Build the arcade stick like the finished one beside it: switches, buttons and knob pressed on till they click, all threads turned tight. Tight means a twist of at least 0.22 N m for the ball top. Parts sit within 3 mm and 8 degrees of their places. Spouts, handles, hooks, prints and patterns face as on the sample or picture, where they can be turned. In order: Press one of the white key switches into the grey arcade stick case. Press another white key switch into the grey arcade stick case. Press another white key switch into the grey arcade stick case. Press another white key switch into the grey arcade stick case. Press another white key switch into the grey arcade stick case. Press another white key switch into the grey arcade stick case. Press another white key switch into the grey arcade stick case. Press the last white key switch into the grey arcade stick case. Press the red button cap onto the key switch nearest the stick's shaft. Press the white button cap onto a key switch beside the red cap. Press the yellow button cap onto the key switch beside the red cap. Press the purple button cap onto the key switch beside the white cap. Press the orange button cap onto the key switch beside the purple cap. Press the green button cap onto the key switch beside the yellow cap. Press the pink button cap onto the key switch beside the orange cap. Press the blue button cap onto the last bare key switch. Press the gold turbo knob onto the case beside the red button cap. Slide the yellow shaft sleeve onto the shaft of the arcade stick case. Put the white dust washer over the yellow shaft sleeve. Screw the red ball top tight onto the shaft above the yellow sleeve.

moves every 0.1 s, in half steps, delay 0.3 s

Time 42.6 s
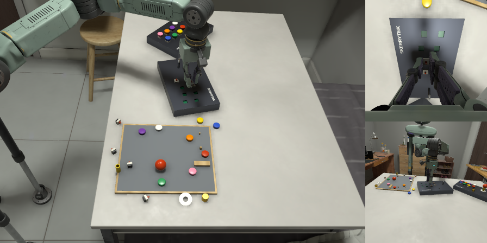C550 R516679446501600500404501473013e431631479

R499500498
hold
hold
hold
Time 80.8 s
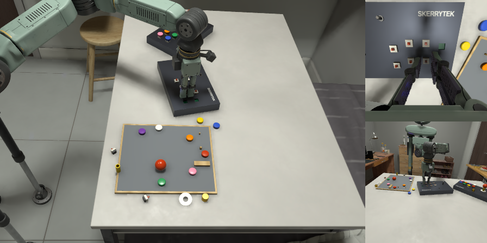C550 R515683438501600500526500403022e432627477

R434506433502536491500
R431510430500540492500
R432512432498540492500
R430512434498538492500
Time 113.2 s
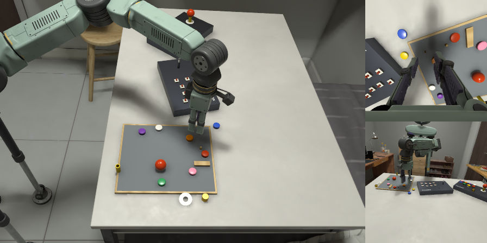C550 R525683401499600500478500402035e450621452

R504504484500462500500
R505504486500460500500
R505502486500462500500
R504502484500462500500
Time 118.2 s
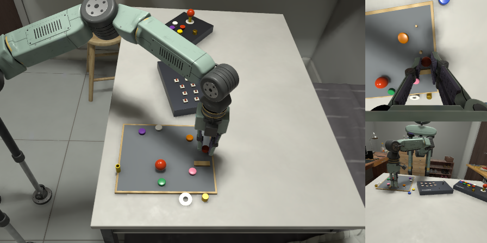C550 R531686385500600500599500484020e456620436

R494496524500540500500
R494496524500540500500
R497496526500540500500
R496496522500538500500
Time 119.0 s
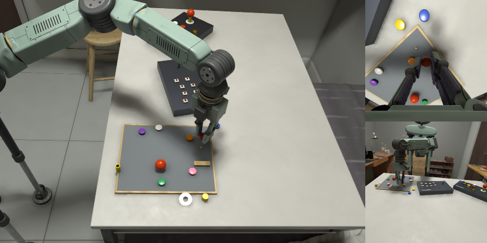C550 R529684395500600500575500434020e453620445

R496496524500538500500
R496494524500538500500
R496496524500540500500
R496496524500540500500
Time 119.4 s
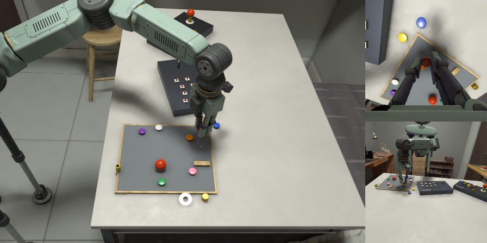C550 R528683400500600500553500415020e451621449

R494496524501538502500
R494496522501538502500
R494496524500538500500
R496496524500540500500
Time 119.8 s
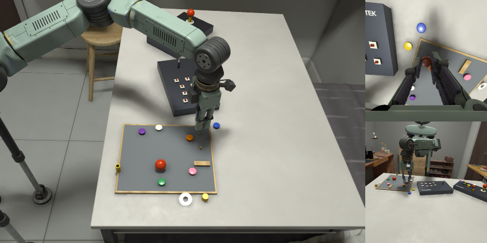C550 R527682405500600500528500404020e450621453

R496496524500540500500
R496496524500540500500
R494496524500540500500
R494494524500540500500
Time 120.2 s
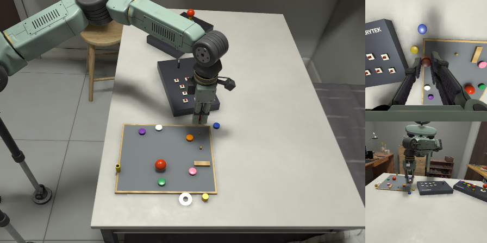C550 R526682410500600500499500400020e448622456

R496496524500538500500
R496496522500538500500
R494496524500540500500
R494496524500540500500
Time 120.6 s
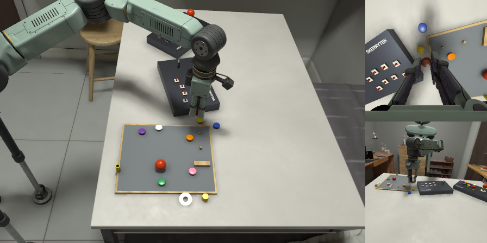C550 R525681415500600500471500404020e446623460

R496496524500540500500
R496496524500540500500
R494496524500538500500
R494496524500538500500
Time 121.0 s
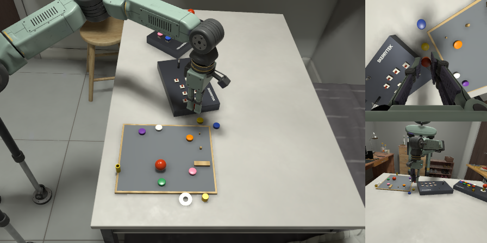C550 R524680420500600500446500416020e444624463

R496498524500538500500
R496498524500540500500
R496500522502540499500
R494500524502540499500
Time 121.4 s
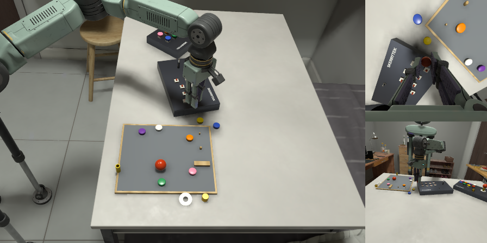C550 R523679425500600500424500435020e442625466

R494500524500538500500
R496500524500538500500
R496500522500540500500
R496500522501538502500
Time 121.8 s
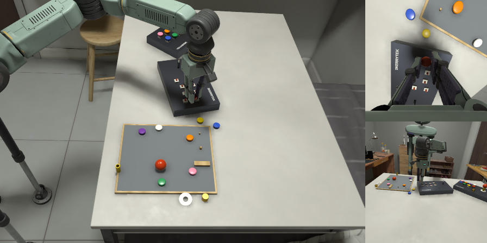C550 R522679430500600500409500459020e440626469

R494500524501538502500
R496500524500538500500
R494498524500540500500
R495498526500540500500
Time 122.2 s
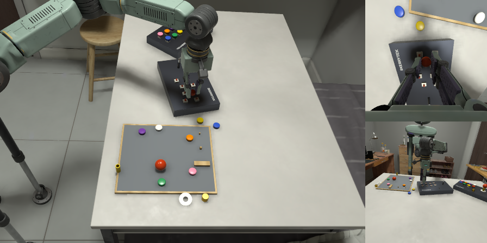C550 R521679435500600500401500489020e439627471

R496500524500540500500
R496500524500540500500
R494500524500540500500
R494500524500538500500
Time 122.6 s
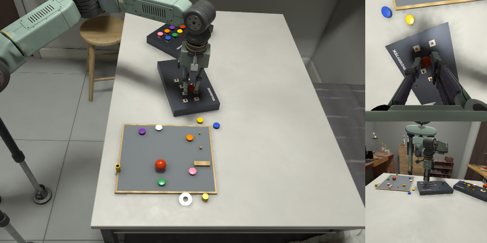C550 R520679440500600500401500514020e437628473

R496500522500540500500
R496500524500540500500
R496500524500538500500
R494500524500538500500
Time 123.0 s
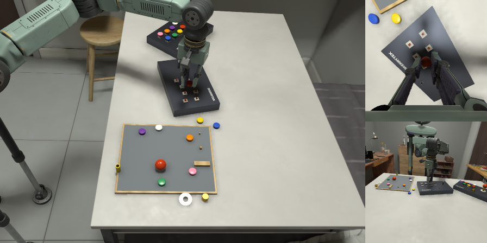C550 R519679445500600500409500542020e435629476

R494498522500540500500
R494500524500540500500
R496500524500540500500
R496500522500536500500
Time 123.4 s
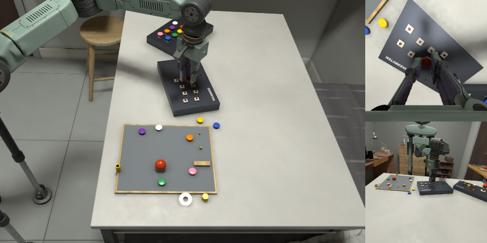C550 R518679450500600500424500565020e433630478

R497500513502522499500
R500500506502510499500
hold
hold
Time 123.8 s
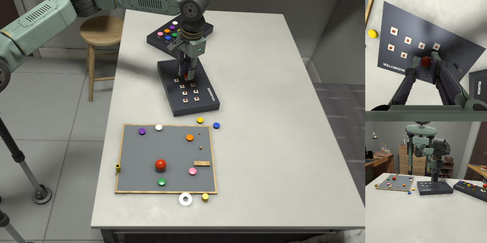C550 R517679454500600500442500581020e431631479

R498500509500514500500
R496500518498526501500
R496500518498526501500
R497500511500518500500
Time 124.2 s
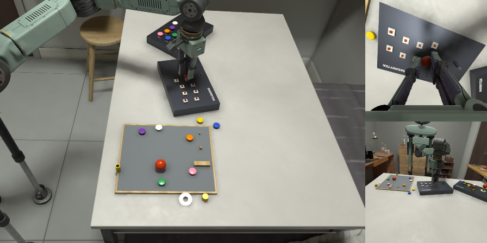C550 R517679455500600501446500584020e431631479

hold
hold
hold
R503508497
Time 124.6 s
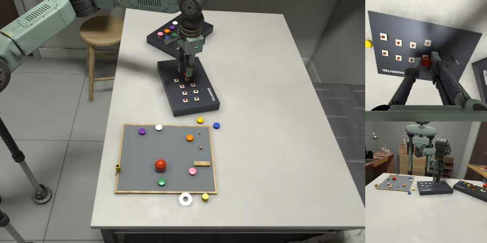C550 R516679457500600500458500591020e430632480

R507518494
R505522496
R502516499
R500508500
R500504500
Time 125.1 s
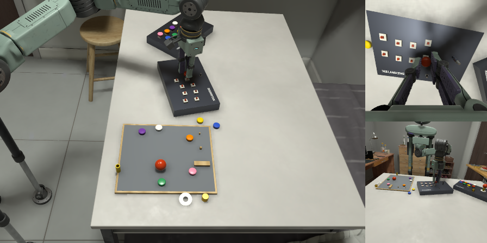C550 R517681456500600500458500591020e431633480

hold
hold
R500506500
R500512500
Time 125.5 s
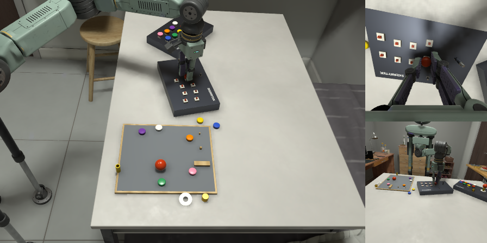C550 R517683457500600500458500591020e431634480

R500516500
R500524500
R500530500
R500534500
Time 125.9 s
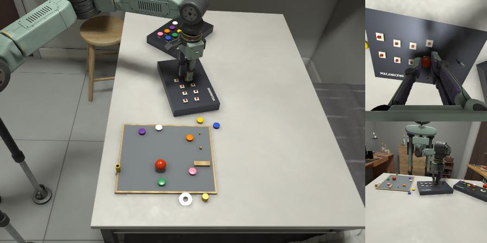C550 R517683456501600500458500591020e431634480

R500534500
R500534500
hold
hold
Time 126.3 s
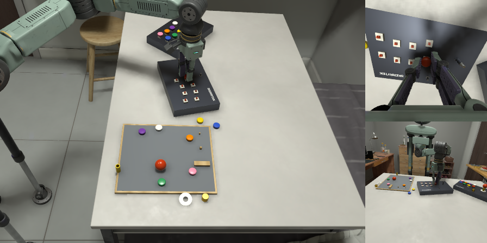C550 R517683457502600500458500591020e430634481

R500518500
R500504500499500504510
R500502500499500502505
hold
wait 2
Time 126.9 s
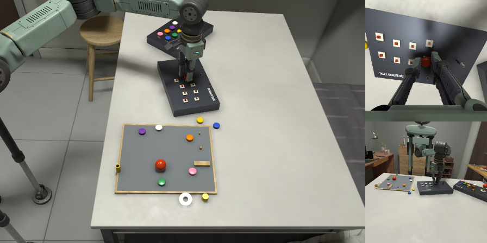C550 R517683456500600500458500591025e431634480

hold
R499490498
R498482492500500500509
R489474474500496500500
R481476451500492500500
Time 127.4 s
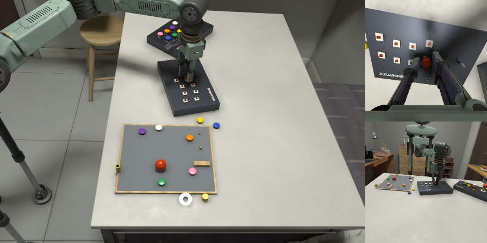C550 R517683456500600500458500591025e431634480

R469484425500486500500
R462496407501484502500
R458506398501482502500
R457512394500482500500
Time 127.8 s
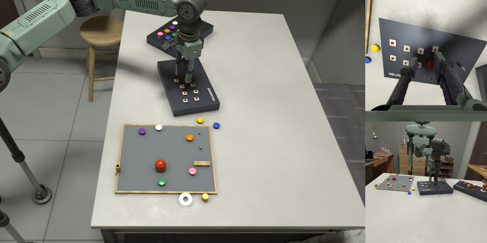C550 R513678447501600500453500588034e430631480

R457516396498482501500
R457520396498482501500
R461526401498482501500
R464530412498484501500
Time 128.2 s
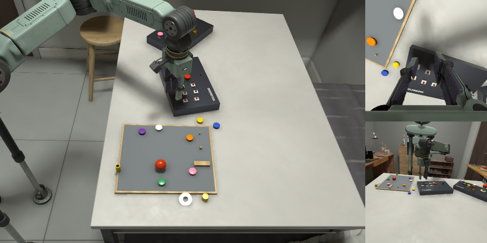C550 R504680426501600501442500581034e431630478

R474526435498488501500
R482520457
R492510479
R496504495501498502500
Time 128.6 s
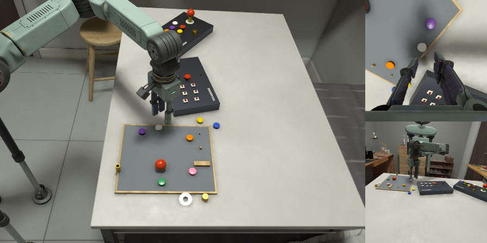C550 R497686408500600500433500574034e436630475

R500500500
R501500502500500500500
hold
hold
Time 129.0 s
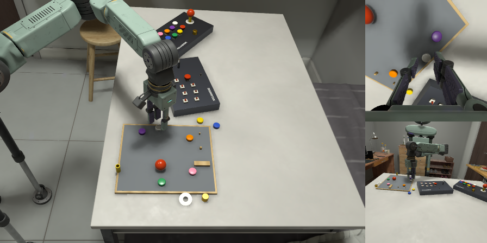C550 R496687405500600501432499573034e437630474

R500504500
R499510498
R498518499
R498522501
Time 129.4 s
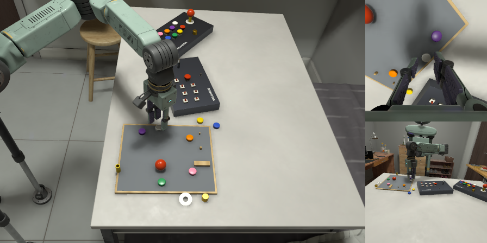C550 R496687406500600500432500574034e437630474

R501520502
R502514499500500500479
R499508498
R500504500
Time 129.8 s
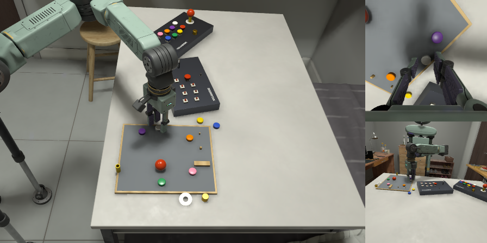C550 R495691406500600500432500573034e437632474

hold
hold
hold
R501492504
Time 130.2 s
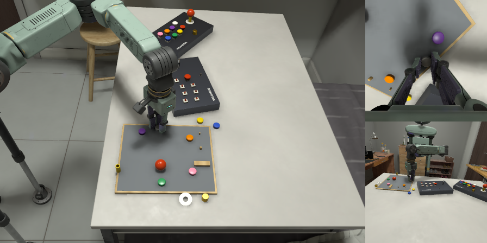C550 R496692405500600500432500573020e437633474

R503484510500500500490
R506470529
R511462549500498500500
R517460572
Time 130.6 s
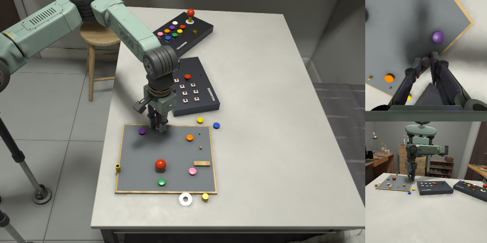C550 R496691406500600500432500574020e437632474

R522466587500496500500
R524474595
R523482601500496500500
R524486603500496500500
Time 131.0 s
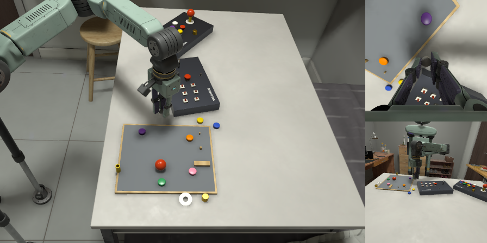C550 R499683420500600500431500572020e431629479

R523488599502494499500
R521488594
R520492582
R513498556
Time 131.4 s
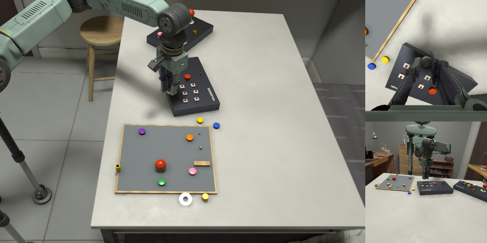C550 R504680441500600500429500570020e425630483

R508502535
R504502515
hold
hold
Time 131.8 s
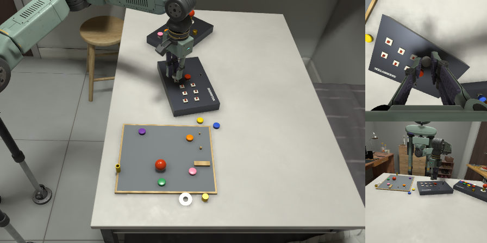C550 R507679453500600500428500570020e423630485

hold
hold
R502508499
R506518498
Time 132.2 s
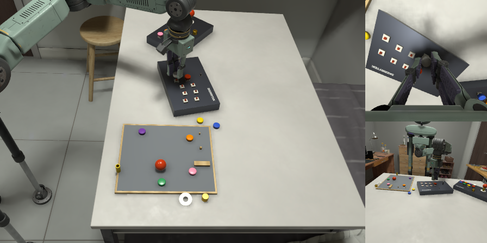C550 R508679454500600500428500570020e423630485

R504520499
R502516499
R500508500
hold
hold
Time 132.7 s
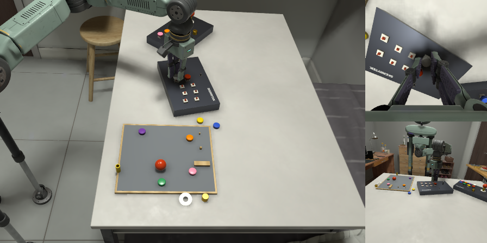C550 R508682454500600500428500570020e424632485

R500506500
R500512500
R500516500
R500524500
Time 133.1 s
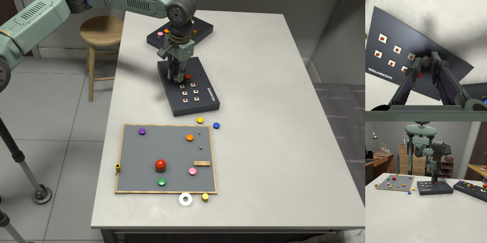C550 R508683454500600500428500570020e424632485

R500530500
R500534500
R500534500
hold
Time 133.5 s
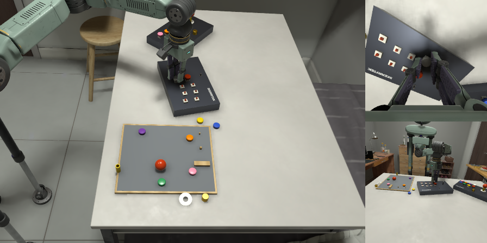C550 R508683454501600501428500570020e424632485

hold
R500518500
R500504500499500502510
R500502500499500502506
hold
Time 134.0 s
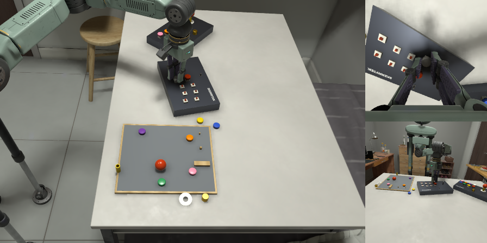C550 R508683454501600501428500570020e424632485

hold
hold
R500498500
hold
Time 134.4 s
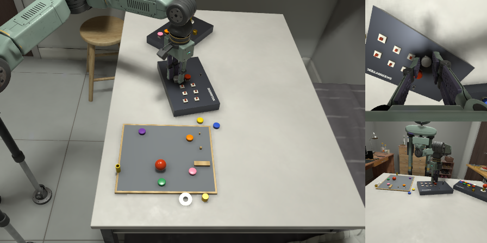C550 R508683454500600500428500570026e424633485

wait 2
R501492498
R503482495500498500500
R511476478500490500500
R522476461500482500500
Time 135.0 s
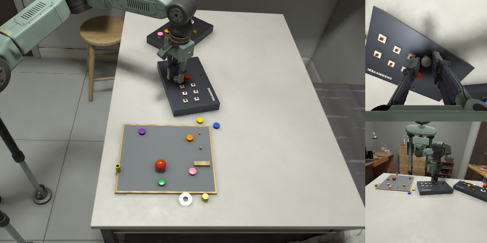C550 R508683454500600500428500570026e424632485

R537484436500474500500
R545496421500466500500
R547504415500462500500
R549506412500460500500
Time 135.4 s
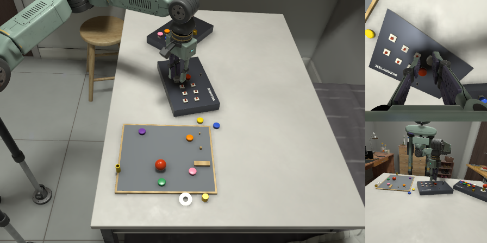C550 R511678448500600500422500563026e430629480

R547510415500462500500
R546518417499464498500
R538534427499468498500
R529542447499476498500
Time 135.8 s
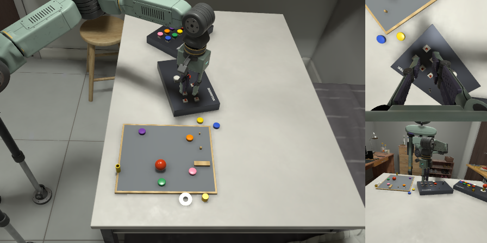C550 R521679431499600500408499540026e442629468

R517540471500486500500
R508530490
R500516500
R499504502
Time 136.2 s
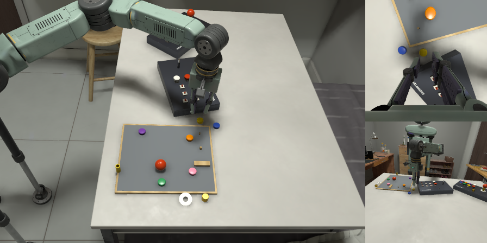C550 R528686417500600500402500520026e449632459

hold
hold
R500506500499498498500
R501512502499496498500
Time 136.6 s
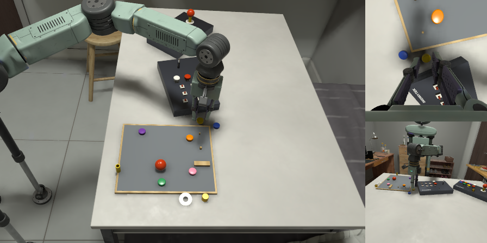C550 R529689417499600500402500519026e449633459

R501518502500492500500
R500522500500492500500
R499520498
R500514500500498500487
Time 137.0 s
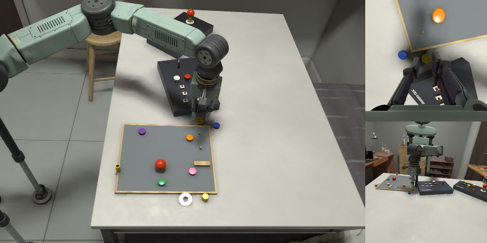C550 R529691417500600500401500516026e449634460

R500508500
hold
R500502500
hold
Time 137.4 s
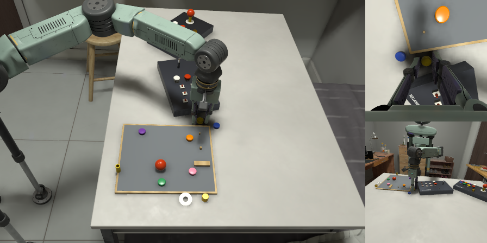C550 R529694417500600500401500514021e449635460

hold
R500502500500500500490
hold
hold
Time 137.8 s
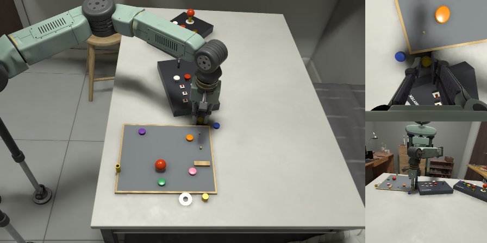C550 R529694417500600500401500514020e449635460

R500492500
R501480502
R501458502
R500446506500496500500
